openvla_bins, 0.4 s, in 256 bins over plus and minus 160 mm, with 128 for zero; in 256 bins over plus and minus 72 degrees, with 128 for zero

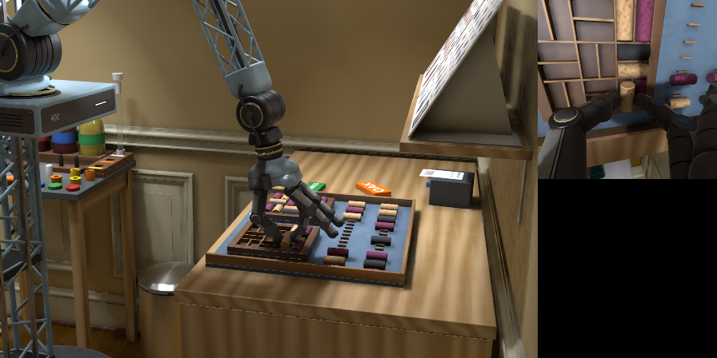R 38 120 1612, 20 95 24, 95 -12 -30, 16, tips 0 -21 176, 30 115 165, 0 18 177, -30 111 168. Camera 616, 1 -96 -27

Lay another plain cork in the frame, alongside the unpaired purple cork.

128 129 127 128 128 128 31 128 124 129 128 127 129 128 131 128 128 128 128
